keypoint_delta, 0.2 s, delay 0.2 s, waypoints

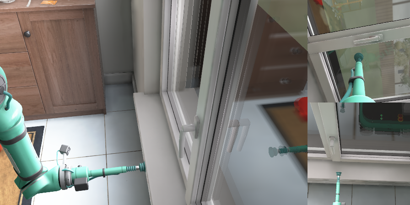R -18 707 555, 99 0 16, 0 -100 0, 40. Camera 1423, 1 64 77, 100 -1 0

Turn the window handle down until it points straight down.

R497500500500501499501501499
